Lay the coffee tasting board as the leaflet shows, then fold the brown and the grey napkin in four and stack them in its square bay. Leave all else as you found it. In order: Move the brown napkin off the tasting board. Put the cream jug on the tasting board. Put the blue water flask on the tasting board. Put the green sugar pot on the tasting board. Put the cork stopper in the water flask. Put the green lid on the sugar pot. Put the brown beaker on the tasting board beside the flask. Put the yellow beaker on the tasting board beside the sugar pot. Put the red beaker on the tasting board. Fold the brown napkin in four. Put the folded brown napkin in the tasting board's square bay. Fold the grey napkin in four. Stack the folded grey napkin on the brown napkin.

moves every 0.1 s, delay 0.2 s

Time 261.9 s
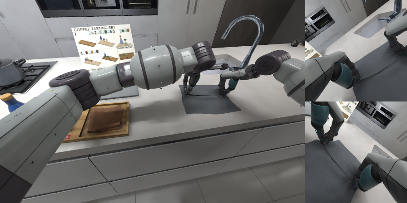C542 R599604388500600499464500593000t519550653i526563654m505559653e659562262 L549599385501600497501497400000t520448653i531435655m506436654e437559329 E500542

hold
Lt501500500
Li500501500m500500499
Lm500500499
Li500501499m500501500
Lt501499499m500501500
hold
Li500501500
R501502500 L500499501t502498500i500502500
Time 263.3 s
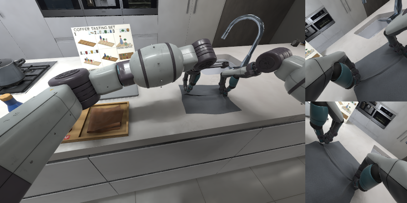C542 R599601388500600499464501593000t518549653i526563654m505560654e659561263 L548596385501600497501497400000t520448653i531435655m506436654e437558329 E500542

R498463512 L498472506t501498499
R495460515 L497467509i500501500
R494459517 L495464511
R493458519e486487527 L494461511e502476502
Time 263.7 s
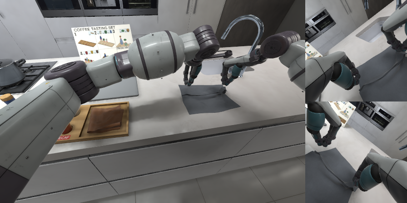C542 R598587391499600499464500593000t518551652i526560653m506559654e656558268 L548585387501600497501497400000t520449652i530435654m506436654e437552330 E500542

R494460519t505512497i503495498m501501499e485485527 L495462511e501475502
R495466517t505512497 L496467509
R497475513t505513495i502494497m500500498 L497476507
R498487507t504514495i500492497m500497498 L499487504
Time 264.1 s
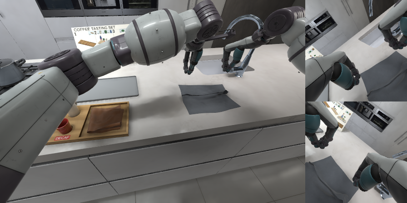C542 R595570399500600499463501593000t518550653i527561654m506560654e651554278 L546570391501600497501497400000t519448652i531435655m506436654e438543331 E500542

R499496502t504511495i500493497m500498498 L500495502
Rt503507497i501496498m500499499
Rt502499500i501501500m500502501
Rt502499500
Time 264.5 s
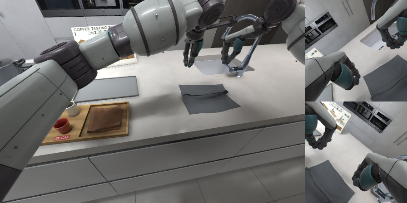C542 R594563402500600499463501593000t519552652i529563654m506562653e648551283 L545563393501600497501497400000t519448652i531435655m506436654e439539331 E500542

hold
R500500501
R500501501
hold
Rm500499500
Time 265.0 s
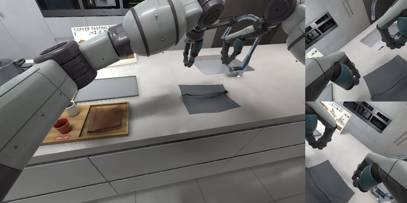C542 R594563402500600499464501593000t519550652i530564654m506564654e648551283 L545563393501600497501497400000t519448652i531435655m506436654e438539331 E500542

hold
hold
R501506497t501499500i500502501m500502500 L501506498t501501500i500498500m500498500
R502515494500501500500t501491501i501511502m500508501 L502515496501500500500t501511501i501486502m500488501
R503526489t501483501i501519501m500512500 L503527493t501521501i501481501m500482502
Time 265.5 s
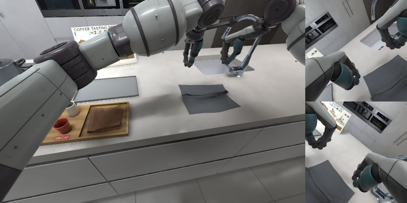C542 R594564402500600499464501593000t519549652i530564654m506564654e649552283 L545564393501600497501497400000t519449652i531435655m506436654e438539331 E500542

R504534486500501500500t501483501i500517501m500517500 L505534490501500501500t501522501i500480500m500480501e497517499
R505539484500501500500i499512499m500513499 L505540489501500501500i499487499m500486500e497519499
R505541483500501500500m500509500 L505540488i499494499m500493499e496521498
R505541482500501500500t500499500 L504541488501500500500t500502500e498523498
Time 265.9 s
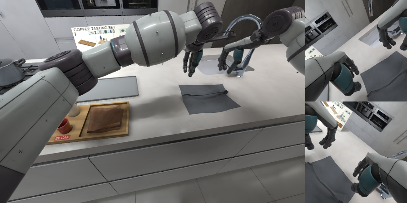C542 R596575398500600499465501594026t521534653i531582656m506578654e652555278 L546575390500600498501498400032t521469653i531416655m506417655e438545331 E500542

R504539483500501500500t501500500i499500500 L505538489501500500500e500520498
R504534485500501500500i500499500 L504534490t500499500i499501500
R504526489 L503526493
R502515494 L502516496
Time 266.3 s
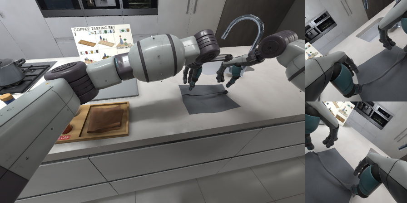C542 R597591391501600499466501594033t521531653i530585655m506584654e657559268 L548591385500600500501500400039t521472653i530412655m506413655e437553330 E500542

hold
L500502499501500500500
hold
hold
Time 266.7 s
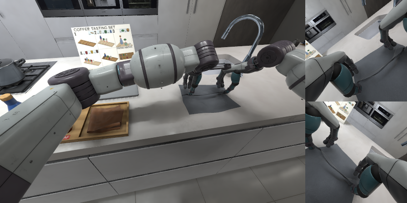C542 R598596389500600500467501594032t522531653i530584655m506584654e658560264 L549596384500600500501500400038t521471653i529413655m506413655e437557329 E500542

hold
hold
hold
L500499500
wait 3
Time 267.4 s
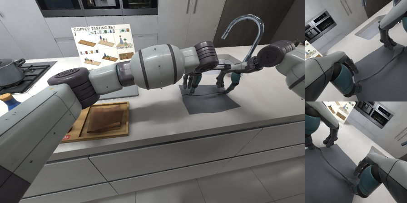C542 R598596389500600499467501594032t522531653i530584655m506584654e658560264 L549596384500600501501501400038t521471653i529413655m506413655e437557329 E500542

R500503500 L500502500
R500511499501501500500 L501512500
R500520499 L503521500
R500524500 L504526500499500500500
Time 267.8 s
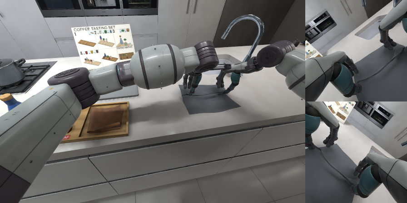C542 R598597389500600500467500594032t522531653i530584655m506584654e658560264 L549597384500600501501501400038t521471653i529413655m506413655e437558329 E500542

R499521501501500501500 L503522501
R499515500 L501517501
R500510499t500501500i500501500 L500509500
R500508500 Lt501500500
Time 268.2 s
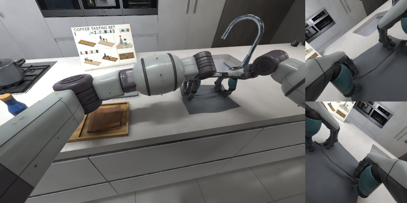C542 R598604389500600501468499595032t521531653i530583655m506584654e658563263 L550605384500600500501500400038t521472653i529414655m506413654e438563329 E500542

R500507501499500500500 L500507502499500501500i501500500
R501507502
R501507502499499500500 L500506501
R501506501t502499500
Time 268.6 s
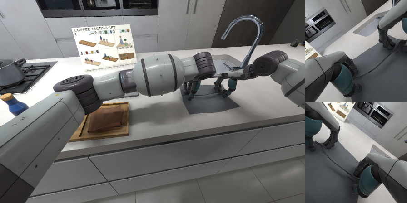C542 R598604389500600501468499595031t521532653i530584654m506584654e659563263 L550605384500600500501500400038t521471653i530413655m506413654e438563329 E500542

R501506501499500500500 L501505501
Lt500501501m500499500
Rt501499501
Ri500501501
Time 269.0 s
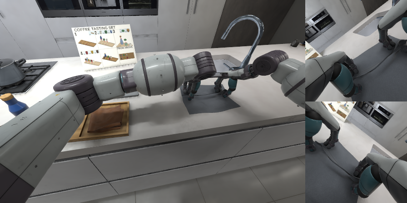C542 R598604389499600500467500594032t522532653i530584654m506584654e659563263 L550605384500600500501500400038t521471653i530413655m506413654e438563329 E500542

hold
Rt500501500i500499500m500498500 Lt500498500i500502500m500502500
Rt500505500i500496500m500495500 Lt500494500i500506500m500505500
R501506501i500495500 L500505501i500509500m500509500
Rt500505500i500495500m500495500 Lt500494500i500506500m500505500
Rt500505500i500495500m500495500 L500505502500500500500t500494500i500506500m500505500
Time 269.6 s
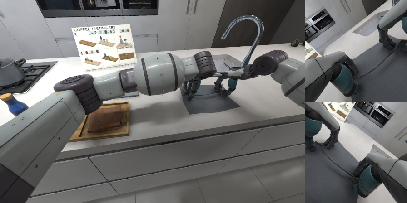C542 R598604389499600500467500595027t522534654i530582655m506581654e659563263 L550605384500600499501499400033t521469654i530416655m506415654e438563329 E500542

R501505501t500506498i500497499m500499499 Lt500494499m500504500
Rt501517495i500490497m500496498 L500505501t501497499i500501500m500501500
Rt502525492i499485495m500493497 L500505501500500500500t502487497i500507498m500504499
R500505501t502519494i500488496 Lt502480494i499512496m500506498
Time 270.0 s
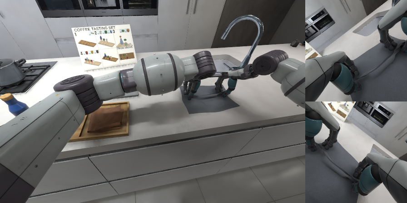C542 R598604389500600500467500595018t522538653i530576654m506576654e658563264 L550605384500600499501499400023t521466654i530423655m506421654e438563329 E500542

Rt501509497i500494498m500496499 Lt502480494i499513496
Rt501507498i500495499m500499500 Lt501489497i500507498
Rt500504499i500496500 Lt500496499i500503499
Rt500502500i500498500m500500501 Lt500498500i500502500
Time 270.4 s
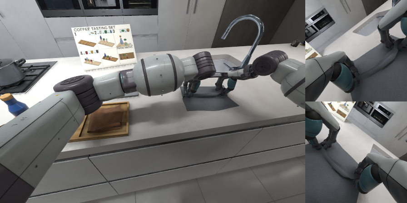C542 R598605389499600500467500595000t522551650i530569652m506571652e658563263 L550606384500600499501499400001t523451650i529431652m506427653e438564329 E500542

Rt500500501i500499500 Lt499501501i500501501m500500501
Rt500501500 L500502501i500501500
Rt500500501 Li500501500
R501504500t500498501i500501501 Lt500501500
Rt500497501m500500501 Lt500502501i500499501
Rt500499500i500500501m500499500 Lt500500501i500500501
Rt500506498i500496499m500497499 L500503500t500494499i500503499m500502500
Rt501512496i500492497m501495498 Lt501488496i500508497m500505499
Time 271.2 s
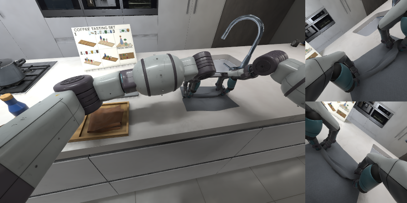C542 R598605389499600500467500595001t522548652i530568653m506571654e658563263 L550605384500600499501499400002t522453652i530432653m506428653e438564329 E500542

R501504500t501512496 Lt501487495
hold
Li500509497m501503499
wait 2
R500499501 L500498501m500503499
R500494501499499499500 L501493500500500501500
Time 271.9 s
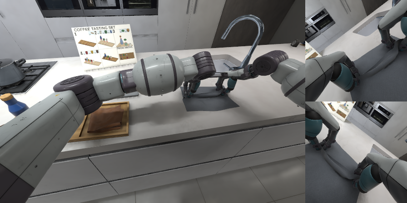C542 R598605389499600500467500595000t522550651i530568653m506569653e658563263 L550606384500600499501499400000t523452652i530433653m506431653e438564329 E500542

R500488501 L501488500
R500484500 L500485500i499509497
R500482499 L499482500
R500482499 L500482500
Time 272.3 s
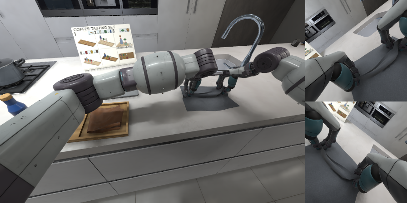C542 R598601389500600499467501594000t522550651i530568653m506569653e658562264 L550602384500600499501499400000t523451652i530433654m506432653e438561329 E500542

R500488500 L500488500t501487496
Lm500503499
hold
hold
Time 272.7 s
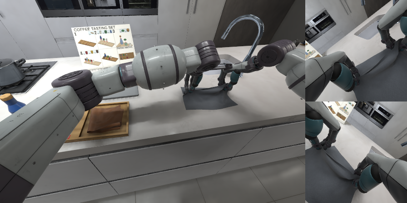C542 R598596389500600499467501594000t522550651i530568653m506569653e658561264 L550596384499600500501500400000t522451652i530433654m506432653e439559329 E500542

Lt501486495i499510496
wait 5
R500490502 L500490501e499492501
R499480504 L499479503e499486502
R497471507501501500500 L497469505e498482502
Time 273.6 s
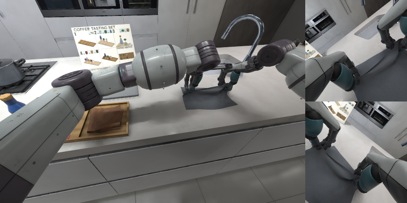C542 R598596389500600499467501594000t522550651i530568653m506569653e658561264 L550596384499600499501499400000t522451652i529432654m506432653e439559329 E500542

R495469509 L496468506e500483502
R494465514 L496464509e500480502
R494465517 L496464511e501479502
R494465519 L495464513e499479501
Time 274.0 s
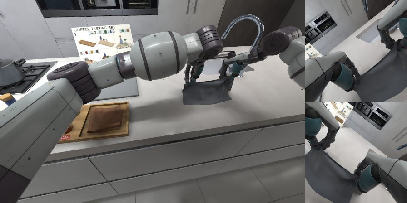C542 R596582393500600500467500595000t522550651i530568653m506569653e655558270 L549582387500600499501499400000t522451652i529432654m506432653e439551330 E500542

R494467518 L494466513
R494472515 L495471511
R496480511 L497479508
R498489507 L499489504501500500500
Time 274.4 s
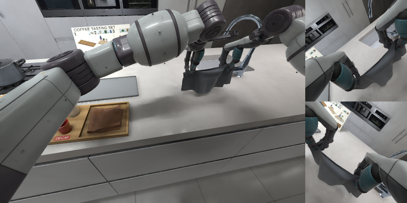C542 R594570399500600500467500594000t522550651i530568653m506569653e651556278 L547570391500600499501499400000t522451652i529432654m506432653e439545331 E500542

hold
L500501500
hold
hold
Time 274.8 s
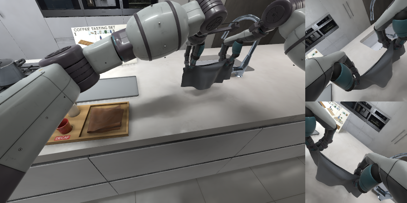C542 R594566401500600500467500594000t522550651i530568653m506569653e648554282 L546566392500600500501500400000t522451652i529432654m506432653e440542331 E500542

hold
R500512497 L500510497
R501525494500499501500 L500521492500500499500
R503534487e512509480 L501530485e491517499
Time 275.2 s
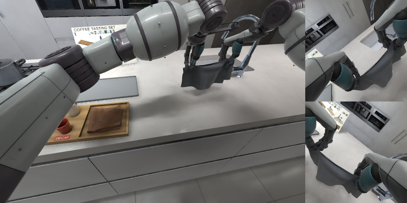C542 R594567401500600500467500594000t522550651i530568653m506569653e649555282 L546567392500600500501500400000t522451652i529432654m506432653e440542331 E500542

R504533481 L503530478
R505529474501500500500 L504530471
R506527470 L505528468
R506524468 L505527467
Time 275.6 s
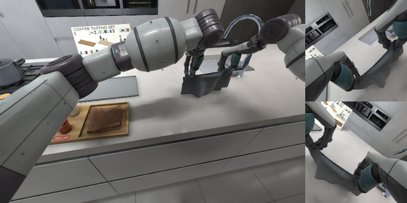C542 R594579395500600500466500594000t522550651i530568653m506569653e653557275 L547578385501600500501500400000t522451652i529432654m506432653e437548330 E500542

R506525468 L506527467e499515498
R506525468 L506527467e500514498
R506525468 L506526467e501515498
R505525468 L506527467e502518497
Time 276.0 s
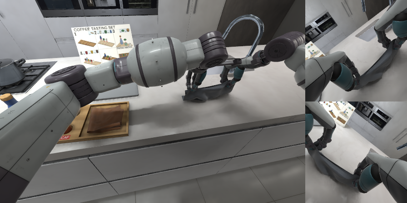C542 R597589383500600501467499594000t522550651i530568653m506569653e660559262 L549589372501600501501501400000t522451652i529432654m506432653e436556329 E500542

R505524469 L506526468e503517497
R505521473 L505523472
R504517479 L503519478
R502510488 L502510487
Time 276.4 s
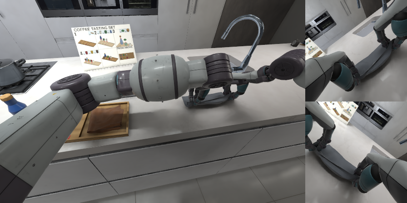C542 R599600369500600501467499594000t522550651i530568653m506569653e666555246 L552600358501600501501501400000t522451652i529432654m506432653e437564328 E500542

R501504496
hold
L499500501499501500500
hold
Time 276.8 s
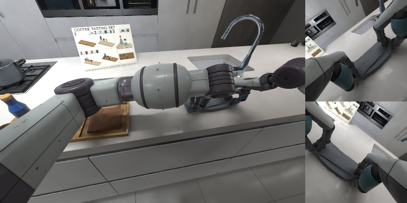C542 R600603366500600501467499594000t522550651i530568653m506569653e667554242 L552603355501600500501500400000t522451652i529432654m506432653e437566328 E500542

L500500500
hold
R500500500
hold
hold
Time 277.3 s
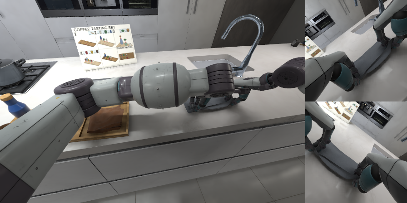C542 R600603366500600501467499594000t522550651i530568653m506569653e667554242 L552603355501600500500500400000t522451652i529432654m506432653e437566328 E500542

hold
hold
hold
hold
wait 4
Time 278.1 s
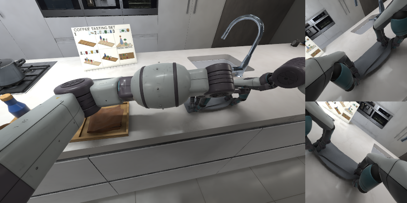C542 R600603366500600501467499594000t522550651i530568653m506569653e667554242 L552603355501600500500500400000t522451652i529432654m506432653e437566328 E500542

hold
Rt501508497i499495498m500499500 L500501500t501490496i500507497m500501499
Rt500502500i499499500m499501501 Lt500496499i500503499m500499500
R501497496t499492501i500507501m499507501 L500497499t499506501i500494500m500493501
R502491492t499485502i500512501m500512501 L500491498t499512502i500489501m500489502e501492502
R502483489t499481502i500516501m500514501 L500483496t499518501i500483500m500486501e501480504
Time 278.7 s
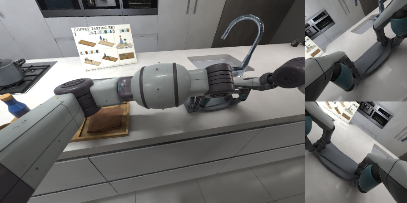C542 R600603366500600501467499594000t522549652i530569654m506570653e667554242 L552603355501600500500500400000t522451652i530432654m506431653e437566328 E500542

R502477489t500484501i500514501m500513501 L500477496t500516501i500486501m500487501e500466506
R501469492t500489500i500511500m500510500 L500469497t500513500i500488500m500489500e499451507
R501467495i500506500 L500467499m500492500e500455505
R500477499 L500476500e501473502
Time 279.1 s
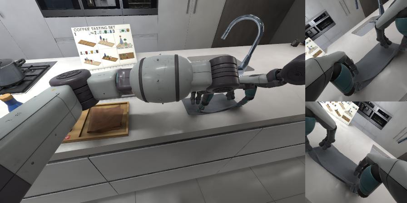C542 R601595362500600501467499594035t521530653i530586655m506586655e669551239 L553596353501600500500500400033t521469653i530415654m506415655e437559329 E500542

R500491500 L500491500
L500500501
hold
hold
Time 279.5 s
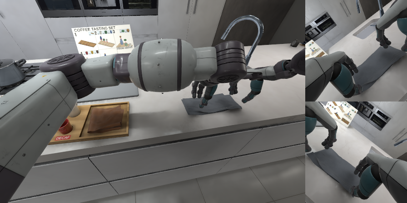C542 R601588361500600501466499594043t521526653i530590655m506590654e669549239 L553589353501600500500500400044t521474653i530410654m506409655e437547330 E500542

hold
hold
R500499500
hold
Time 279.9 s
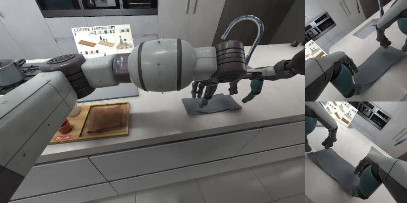C542 R601588361500600501466499594043t521526653i530590655m506590654e669549239 L553588353501600500500500400044t521474653i530410654m506409655e437547331 E500542

R500500500
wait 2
R499500502500496501500t500497500i500503500m500503500 L500500501501504500500t500503500i500497500m500498500
R497501505500491501500t500494500i500505500m500505500 L500501504501508499500t500505500i500495500m500495500
R496502509501487502500t500495500 L500502506502513499500
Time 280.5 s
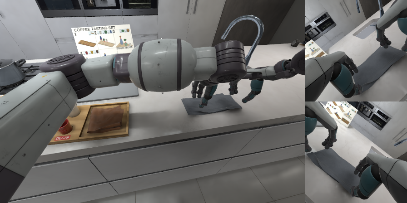C542 R601588361500600501466499594043t521526653i530590655m506590654e669549239 L553588353501600500500500400044t521474653i530410654m506409655e437547330 E500542

R495503511502484502500 L500503507502516498500
R494503512502482503500 L500502508503518498500
R494503512501481503500 L500502508502518497500e477503497
R494502512501481503500e494510519 L500502508502518497500e477502496
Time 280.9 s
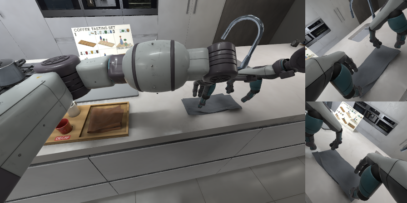C542 R599589364497600502451497587053t521521653i530595655m506595654e668551242 L553589355501600502484502401053t521478653i530405654m506405655e432548330 E500542

R494502512501481503500 L500503508502519497500
R494502512502481503500 L500501509503519497500
R494504512501481503500 L500502509502519497500
R495503513501482502500 L500502509502518497500
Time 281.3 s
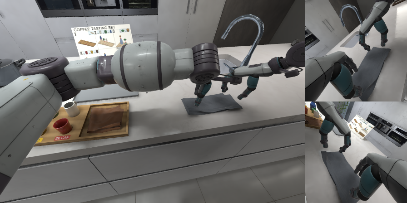C542 R596589369492600503428492569053t521521653i530595655m506595654e664557251 L553590359505600505456507410053t521479653i530405654m506404655e421550328 E500542

R495503513501482502500 L500503508502518497500
R494503512501482502500 L500503509502519497500e485503496
R494502512501481503500 L500502509502519497500
R494502512501481502500e483509530 L500502509502519497500
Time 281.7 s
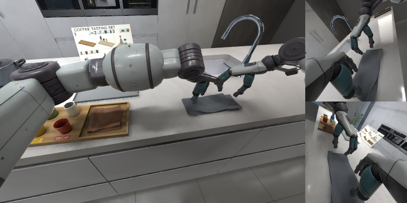C542 R594590373489599502414489550054t521521653i530595655m506595654e661561259 L553591362509599506437510423053t521479653i530405654m506404655e416552327 E500542

R494503513501481502500e482507530 L500503509502518497500
R494503513501482502500 L500503509502518497500
R494504513501482502500 L500503509502519497500
R494504512501482502500 L500503509502519497500
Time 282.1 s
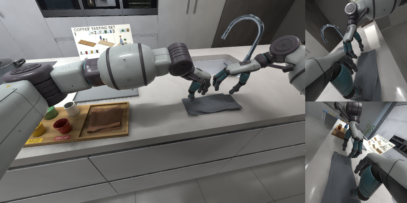C542 R592591378485599501404485525054t521521653i530595655m506595654e654565270 L554592366513599506420514442054t521479653i530405654m506404655e412552325 E500542

R494505512501481502500 L500504509502518498500
R495506510501482502500 L500505508502517498500
R496508509501484501500 L501506507502516497500e503511499
R498512506500489500500 L500513505501511498500e503511499
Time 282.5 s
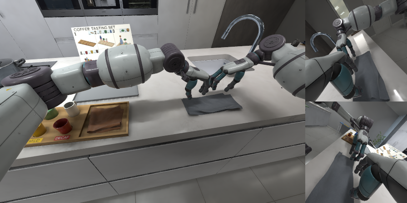C542 R589593384480598498402480496054t521521653i530595655m506595654e643568285 L554593370518598505407519469054t521479653i530405654m506404655e411556325 E500542

R498516505500494500500 L500516504
R498512503 L500512502500502500500
hold
hold
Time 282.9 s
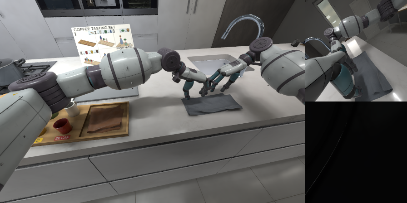C542 R588597386479598496404479482054t521521653i530595655m506595654e638570290 L554598371521598504404521481054t521479653i530405654m506404655e412559324 E500542

L500500499
R501501500 L500501499
R501506500 L501506500
R501511500 L501511500
